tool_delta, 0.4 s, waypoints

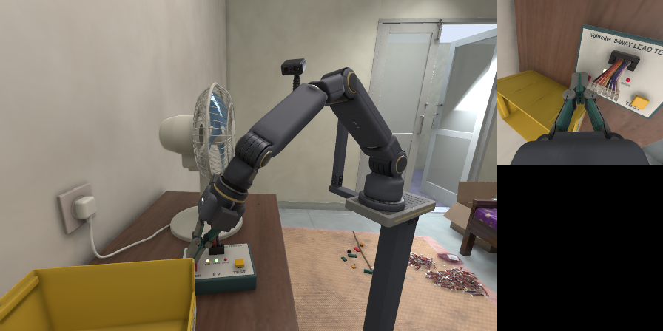R -102 277 384, -49 87 -2, 82 47 33, 0. Camera 349, 0 26 97, 100 -1 0

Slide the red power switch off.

R499504510500500500500
